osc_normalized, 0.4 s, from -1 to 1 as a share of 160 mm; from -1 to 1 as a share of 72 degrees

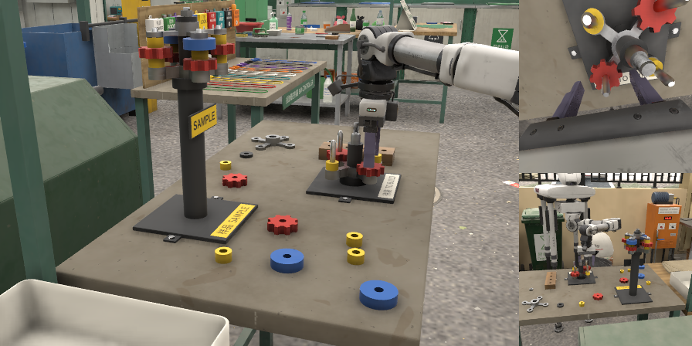R 698 -86 934, 0 0 -100, -28 -96 0, 75. Base. Camera 903 983 1265, 2 -94 -33, -100 -2 0

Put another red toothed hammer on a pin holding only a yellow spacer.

[0.138, 0.220, 0.322, 0.002, 0.004, 0.119, -0.37, 0.000, 0.000, 0.000]
